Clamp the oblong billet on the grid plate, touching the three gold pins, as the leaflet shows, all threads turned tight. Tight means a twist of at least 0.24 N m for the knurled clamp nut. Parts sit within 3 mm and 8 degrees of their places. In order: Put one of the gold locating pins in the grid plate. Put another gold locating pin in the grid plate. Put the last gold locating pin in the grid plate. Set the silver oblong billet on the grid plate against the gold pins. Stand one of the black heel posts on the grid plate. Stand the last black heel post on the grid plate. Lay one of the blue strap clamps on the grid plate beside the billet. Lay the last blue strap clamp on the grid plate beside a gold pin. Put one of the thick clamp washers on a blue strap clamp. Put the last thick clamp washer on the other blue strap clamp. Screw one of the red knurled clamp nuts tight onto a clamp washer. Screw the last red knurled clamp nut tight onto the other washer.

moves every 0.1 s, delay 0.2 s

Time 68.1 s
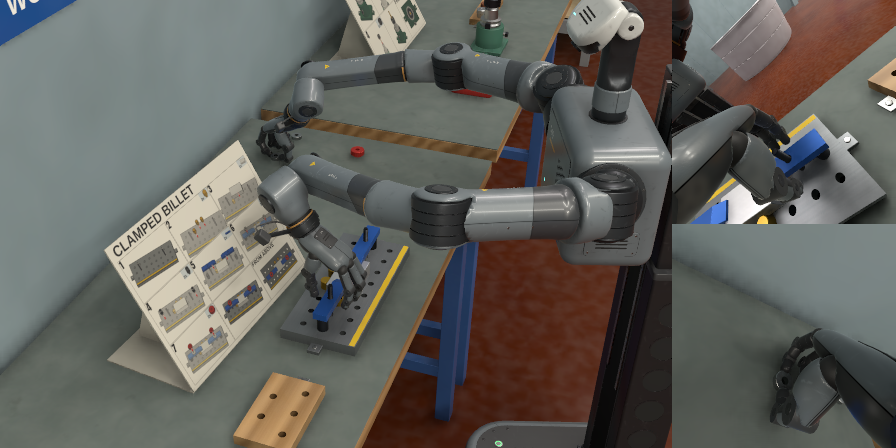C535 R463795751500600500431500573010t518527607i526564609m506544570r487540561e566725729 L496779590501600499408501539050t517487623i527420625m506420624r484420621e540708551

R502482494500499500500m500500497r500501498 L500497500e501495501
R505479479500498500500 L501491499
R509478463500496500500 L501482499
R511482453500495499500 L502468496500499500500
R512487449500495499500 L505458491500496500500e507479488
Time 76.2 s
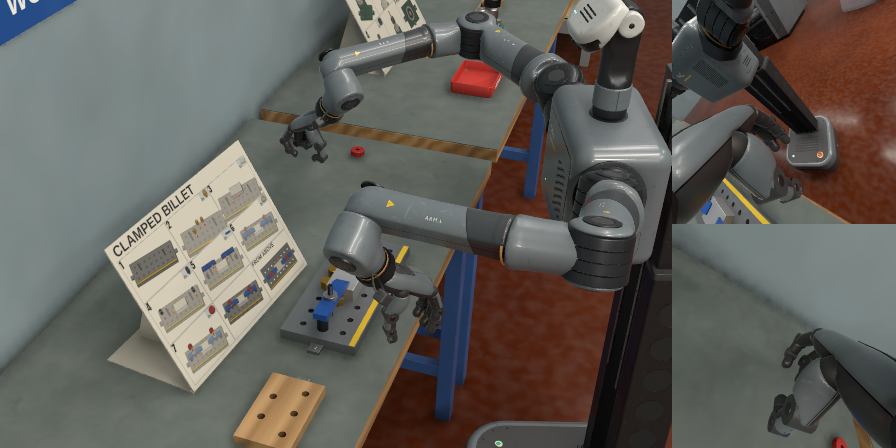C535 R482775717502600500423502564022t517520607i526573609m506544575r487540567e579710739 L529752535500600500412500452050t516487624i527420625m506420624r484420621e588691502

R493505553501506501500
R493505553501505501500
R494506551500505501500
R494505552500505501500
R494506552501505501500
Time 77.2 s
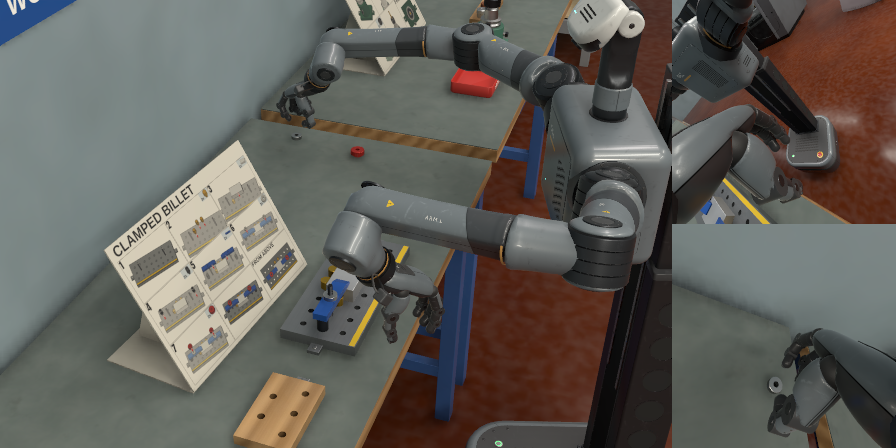C535 R476783773501600500437501577022t517520607i526573609m506544575r487540567e578717739 L529752535500600500412500452050t516487624i527420625m506420624r484420621e588691502

R500511500
hold
hold
hold
R499505500500501500500
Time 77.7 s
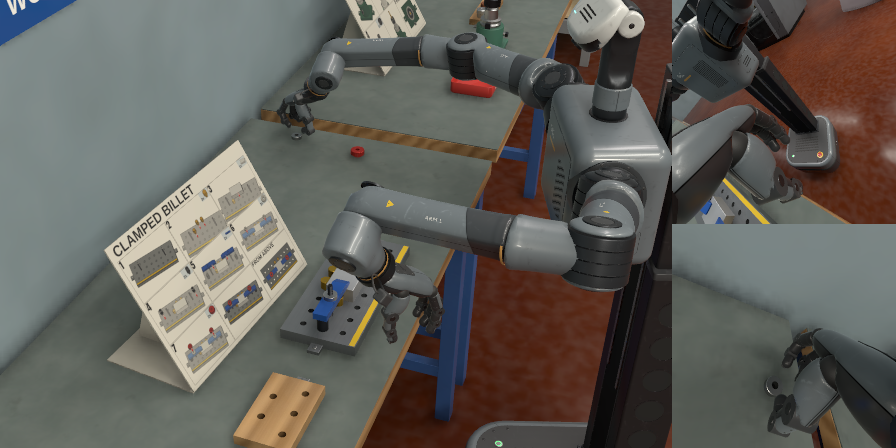C535 R475790777501600501437500578022t517520607i526573609m506544575r487540567e575722736 L529752535500600500412500452050t516487624i527420625m506420624r484420621e588691502

R499510499
R499513498
R500512499
R500507500
hold
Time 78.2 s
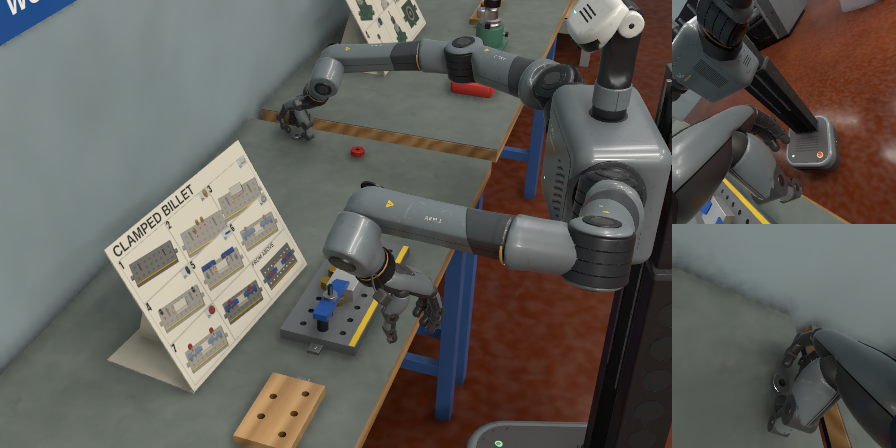C535 R475794777501600501438500578022t517520607i526573609m506544575r487540567e574724735 L529752535500600500412500452050t516487624i527420625m506420624r484420621e588691502

hold
R501500500
Rt501502500i500497500
R500500500t500505500i499495500
hold
Ri500495500
Ri499495500
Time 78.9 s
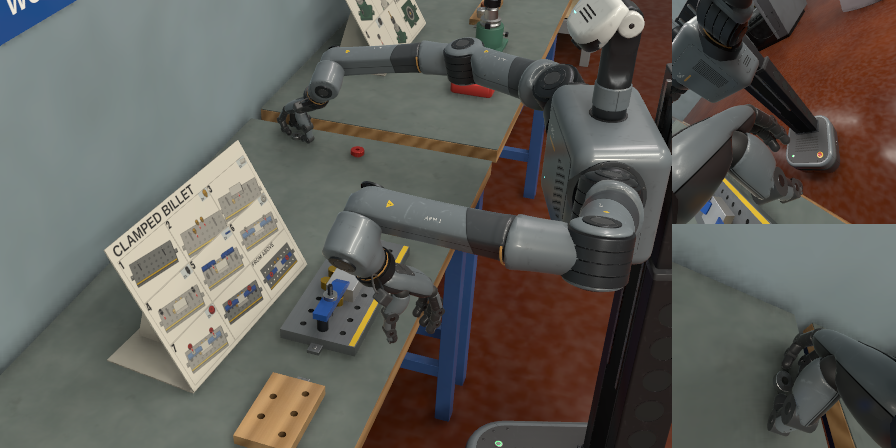C535 R475795777501600501438500578019t517521607i526571609m506544575r487540567e574725735 L529752535500600500412500452050t516487624i527420625m506420624r484420621e588691502

Rt500501500i499495500
Rt500502500i499495500
Rt500501500i500499499
Ri500498499m500500499r500500499
Rt501502499i500497498m500500497r500500497
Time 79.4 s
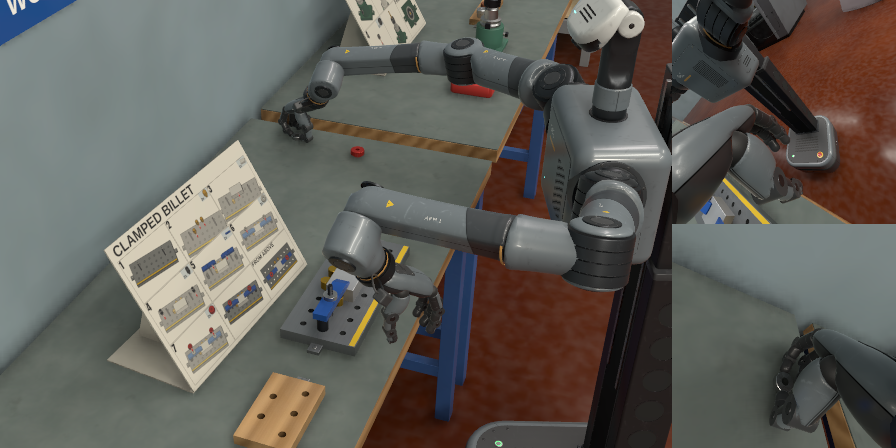C535 R475795777500600501438500578013t517525607i525564609m506544575r487540567e573725735 L529752535500600500412500452050t516487624i527420625m506420624r484420621e588691502

hold
R500496500t501504499i500495499m500500497r500500497
R500492500m500500497r500500497
R501487499t500503499m500500497r500500497
R502482495500499500500i500495498m500500497r500500497
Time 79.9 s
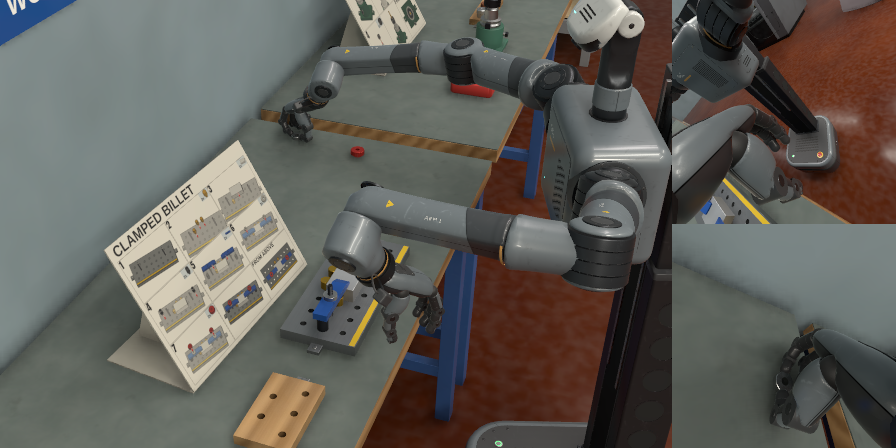C535 R475795777501600501438500578011t517526607i525564609m506544572r487540564e574724735 L529752535500600500412500452050t516487624i527420625m506420624r484420621e588691502

R506478481500498500500m500500497r500501497
R510477466500496500500
R514482457500494500500m500500497
R515487452499494499500m500501498r500501499
R515491450499494499500
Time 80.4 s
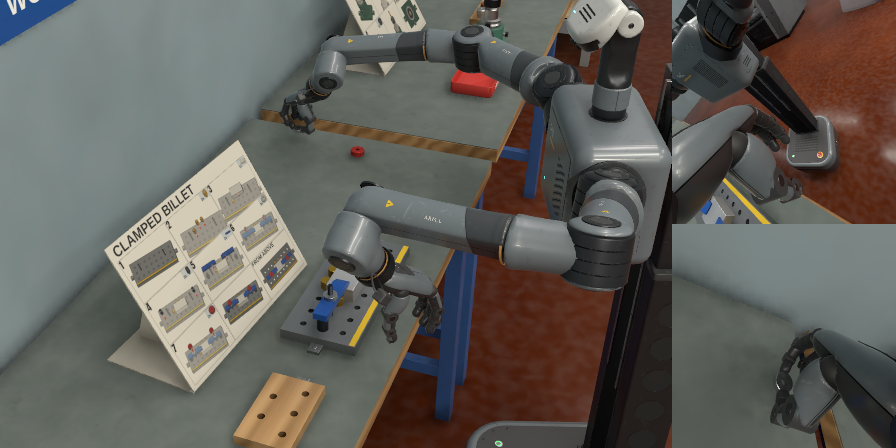C535 R477785769500600501435499576010t517527608i525564610m506544567r487541559e580717740 L529752535500600500412500452050t516487624i527420625m506420624r484420621e588691502

R515491450499493499500
R516491450499493499500
R515491450500494500500
R515491450500494500500
R515491449499494499500
